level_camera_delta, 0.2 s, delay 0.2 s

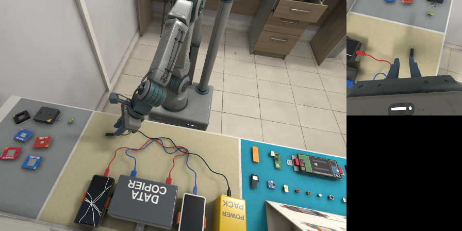R -171 618 355, -59 80 -12, -19 1 98, 24. Base. Camera 700, 5 82 57, 100 -6 0

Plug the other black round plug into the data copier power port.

R462508519501517501500 B500500500
